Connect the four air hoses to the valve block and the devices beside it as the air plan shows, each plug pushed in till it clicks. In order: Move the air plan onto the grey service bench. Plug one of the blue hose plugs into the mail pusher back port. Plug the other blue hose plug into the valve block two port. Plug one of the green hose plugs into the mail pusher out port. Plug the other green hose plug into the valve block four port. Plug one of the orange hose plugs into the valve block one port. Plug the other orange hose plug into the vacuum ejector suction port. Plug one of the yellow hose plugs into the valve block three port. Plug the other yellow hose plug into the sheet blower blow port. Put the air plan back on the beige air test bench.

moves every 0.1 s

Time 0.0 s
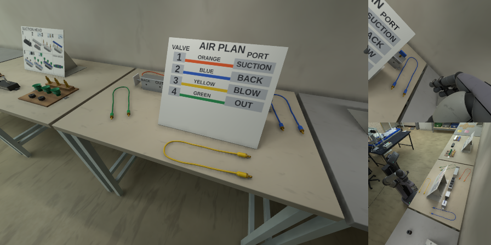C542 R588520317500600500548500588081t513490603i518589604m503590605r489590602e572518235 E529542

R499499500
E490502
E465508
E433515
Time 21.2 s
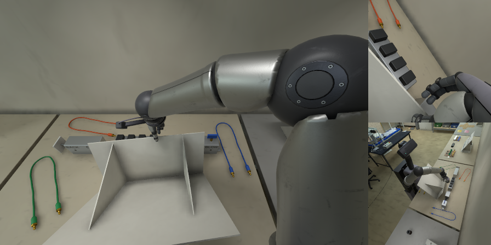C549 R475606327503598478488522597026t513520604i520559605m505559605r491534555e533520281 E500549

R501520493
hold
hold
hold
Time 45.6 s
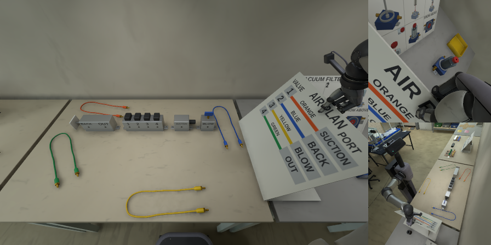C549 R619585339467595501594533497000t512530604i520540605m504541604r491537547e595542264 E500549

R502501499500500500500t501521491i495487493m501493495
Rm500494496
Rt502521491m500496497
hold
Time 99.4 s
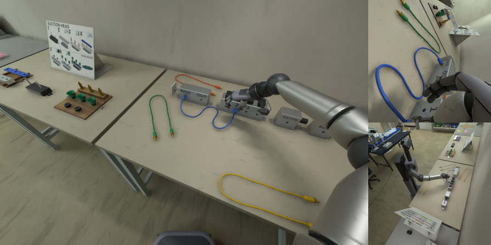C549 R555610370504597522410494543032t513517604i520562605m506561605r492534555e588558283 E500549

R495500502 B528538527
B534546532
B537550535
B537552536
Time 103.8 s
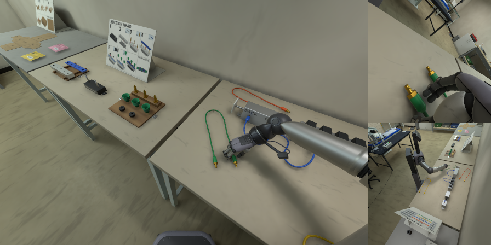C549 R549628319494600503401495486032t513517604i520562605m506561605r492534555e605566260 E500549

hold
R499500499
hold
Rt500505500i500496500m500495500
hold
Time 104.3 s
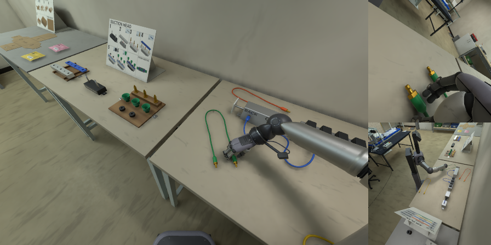C549 R549628319494600503401495486029t512518604i520560605m506559605r492534555e605566260 E500549

R499501500m500495500
Rt500505500i500496500m500495500
Rt500504500m500495500
Rt500505500i500496500m500495500
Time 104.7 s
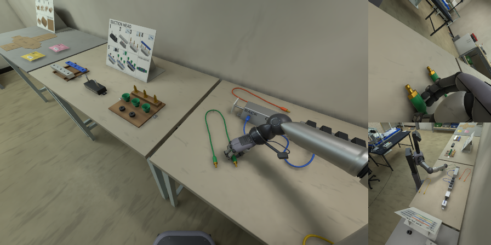C549 R549629319494600503401495486019t512523605i520556605m506553605r492534555e605566260 E500549

Rt500505500i500496500m500495500
Rt500505500i500496500m500495500
Rt500506500i500496500m500495500
Rt500506500i500496500m500495500
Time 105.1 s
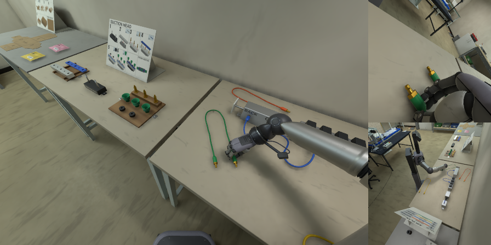C549 R549628319494600503401495486012t512525605i520552605m506548605r492534555e605566260 E500549

Rt500502499i500501500m500495500
Rt501505498i500499499m500499499
Rt501510497i499497499m499498498r500500499
Rt502515496i499495499m499496497r500500497
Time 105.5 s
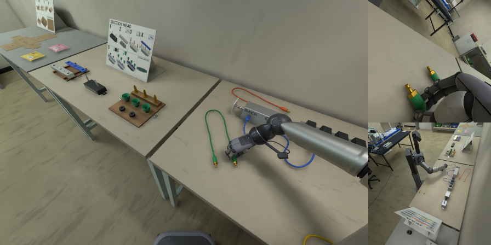C549 R549629319494600503401495486011t512526605i520552605m506547605r492534555e605566260 E500549

R499496500t501513497
R499488499
R499483500501504500500t501510497r500500498
R499483499501510500500t501508498r500500498
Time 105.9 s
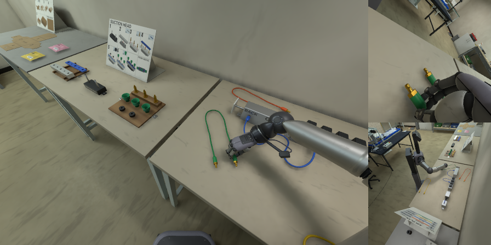C549 R549626319494600503401495486009t512528605i520552606m505547605r492534552e605566259 E500549

R499486499501517500500r500500498
R499488499500523500500r500500498
R499488500500527500500t501509497r500501498
R499488500500529500500
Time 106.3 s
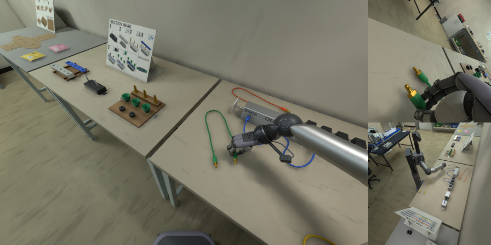C549 R549622319496600505401495512009t512528605i520552606m505547605r492534549e607567253 E500549

R498488500500530500500
R498488499500531501500
R498488499500531501500r500501499
R499488499500531501500
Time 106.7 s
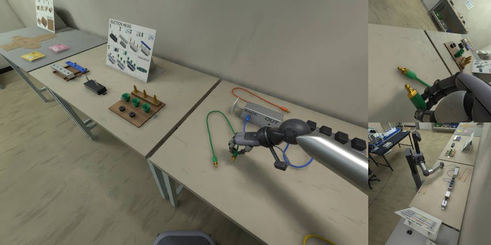C549 R549618319497600506411495545009t512528605i520552606m505547605r492535548e609571245 E500549

R499488500500528500500
R499490500500525500500t501511497r500501499
R499492501500519500500t501510497
Rt501509498
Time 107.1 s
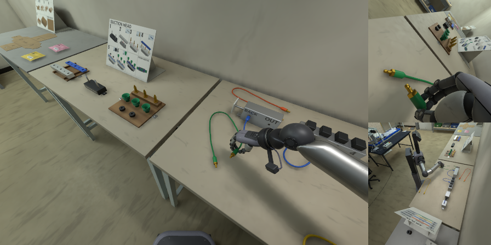C549 R549615319499600507424495565009t512528605i520552606m505547605r492536547e609573241 E500549

R499497500
hold
hold
hold
B500501500
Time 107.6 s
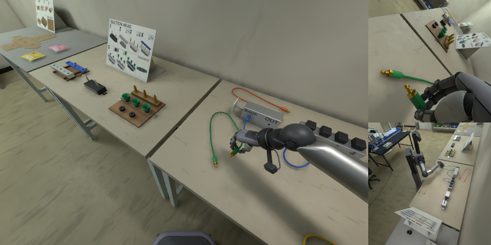C549 R549615319499600507427495568009t512528605i520552606m505547605r492536547e609574241 E500549

B501510500
B504524499
B506537498
B506541497
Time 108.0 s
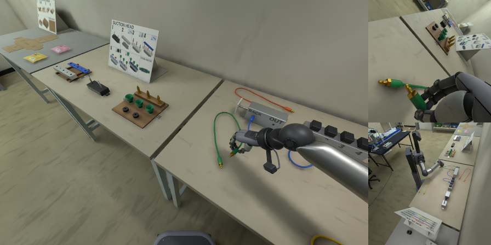C549 R548615319499600507427494568009t512528605i520552606m505547605r492536547e608573241 E500549

B505534498
B502518499
hold
hold
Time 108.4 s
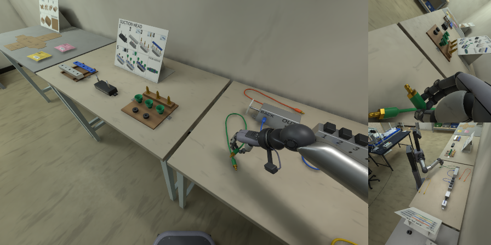C549 R550615319499600507427495568009t512528605i520552606m505547605r492536547e611574240 E500549

hold
hold
hold
hold
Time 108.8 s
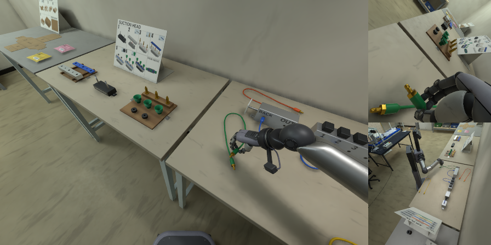C549 R549615319499600507427495568009t512528605i520552606m505547605r492536547e610574241 E500549

hold
hold
hold
R503499501500507500500
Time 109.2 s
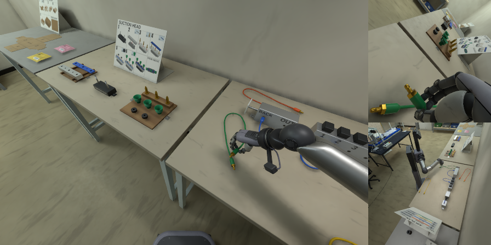C549 R549615319499600507427495568009t512528605i520552606m505547605r492536547e609574241 E500549

R508500503500514500500
R514500505500522500500
R517500506500528500500
R519499506500531500500
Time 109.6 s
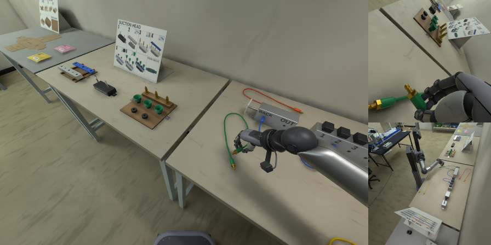C549 R553615320500600506442495581009t512528605i520552606m505547605r492536547e609575239 E500549

R520499507500533500500
R521500507500534499500
R521500507500534499500
R520500507501534499500
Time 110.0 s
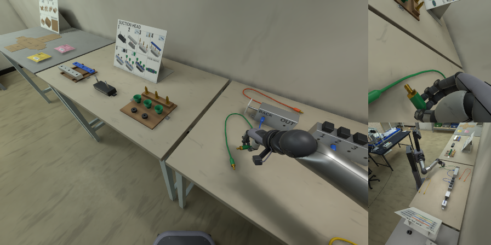C549 R561615323503600506479495598009t512528605i520552606m505547605r492536547e610576238 E500549

R520500507501534500500
R520500507501534500500
R521500507500534500500
R521499508500534500500
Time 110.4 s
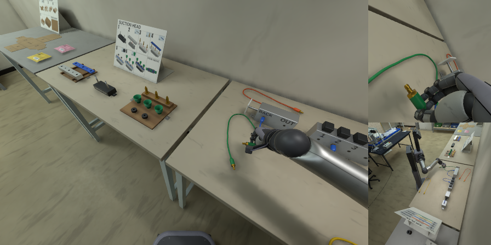C549 R567615325505600505517495598009t512528605i520552606m505547605r492536547e609574240 E500549

R521499508500534500500
R521500508500534500500
R521500507500533499500
R521500507500533499500
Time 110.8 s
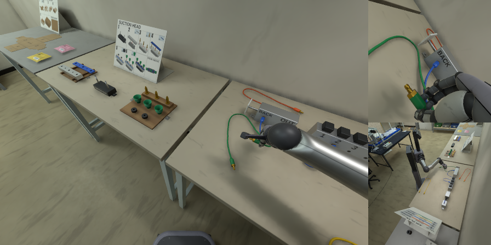C549 R574615327506600503548495588009t512528605i520552605m505547605r492536547e609569247 E500549

R520499507500534499500
R520499507500534500500
R521499507500534500500
R521500507500534499500
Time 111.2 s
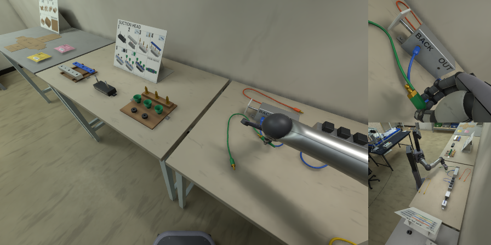C549 R581615329506600500577495564009t512528605i520552605m505547605r492536547e606564254 E500549

R521500507500533499500
R521500507500533499500
R521499508500533500500
R520500508500534500500e489495523
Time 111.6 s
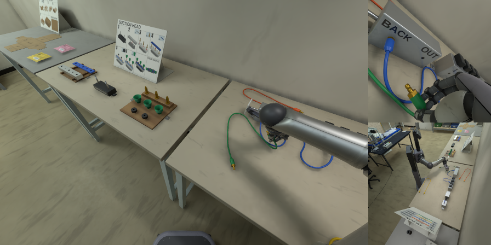C549 R589616332506600497596495527009t512528605i520552605m505547605r492536547e603560262 E500549

R520500508500534500500
R520501509500534499500
R520502509500533499500t501511497
R519503510500533499500t501512496i499494498m500495498
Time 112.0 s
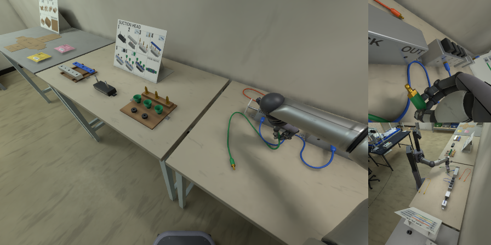C549 R595616335505600495599495490009t512528605i520552606m505547605r492536547e599559270 E500549

R517503511500532499500t502513496m500494498e481495526
R515504511501530499500e479492526
R513504511501526500500e479492524
R511504512501518500500e482498522
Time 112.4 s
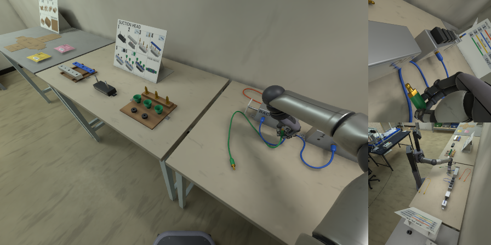C549 R601618338503600494591495458008t512528605i520552605m506547605r492536547e592557278 E500549

R510505512500511500500
R507504509
Rt501511497m499495498
Rt501509497i500495499m499496498
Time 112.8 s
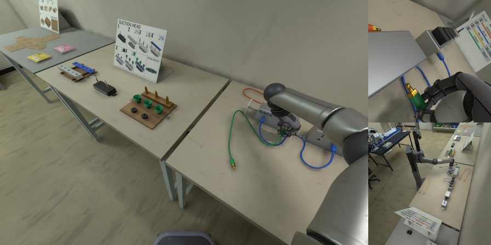C549 R603620341502600493588495453008t512528605i520552605m505546606r492536547e589558282 E500549

R500499500501500499500
hold
hold
R499498499500500500500
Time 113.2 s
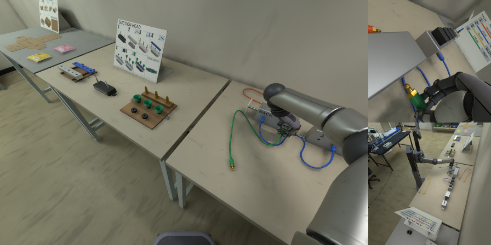C549 R603620342503600494588494453008t512528605i521552606m505546605r492536547e589558282 E500549

hold
hold
R499499499
hold
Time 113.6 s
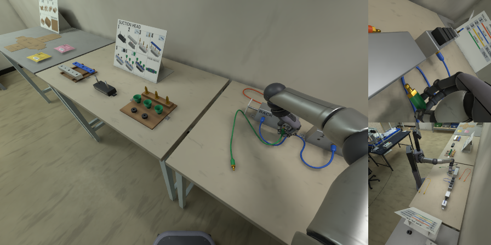C549 R603619341503600494588495453008t512528605i521552606m505546605r492536547e589558282 E500549

hold
hold
hold
hold
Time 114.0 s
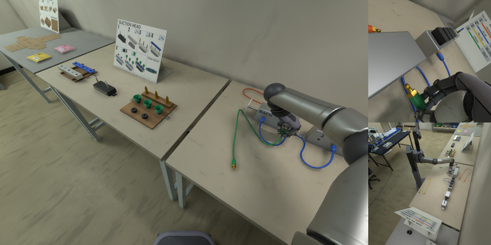C549 R603620341503600494588495453008t512528605i521552606m505546605r492536547e589558282 E500549

hold
hold
hold
hold
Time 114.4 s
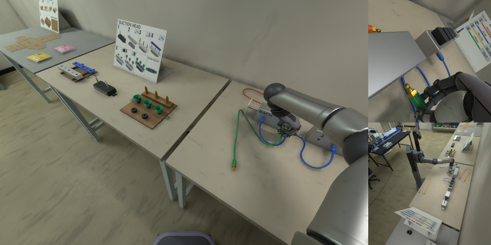C549 R603620341503600494588495453008t512528605i521552606m505546605r492536547e589558282 E500549

hold
hold
hold
hold
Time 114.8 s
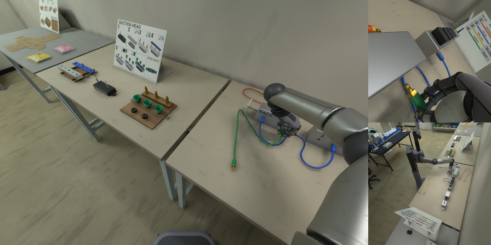C549 R603620341503600494588495453008t512528605i521552606m505546605r492536547e589558282 E500549

hold
hold
hold
hold
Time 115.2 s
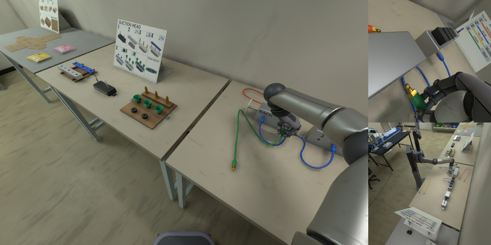C549 R603620341503600494588495453008t512528605i521552606m505546605r492536547e589558282 E500549

hold
hold
hold
hold
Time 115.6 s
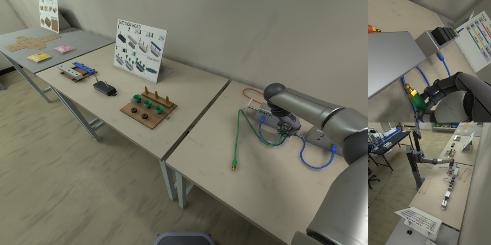C549 R603620341503600494588495453008t512528605i521552606m505546605r492536547e589558282 E500549

hold
hold
hold
hold
R500499502503499498500
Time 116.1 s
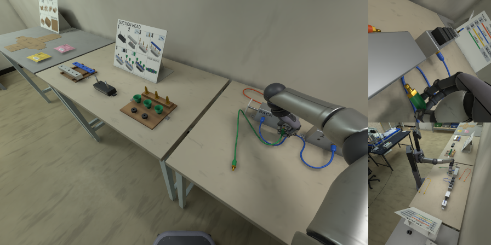C549 R603620341503600494588495453008t512528605i521552606m505546605r492536547e589558282 E500549

R501500504505498497500
R502501505
R503501504
R503501504
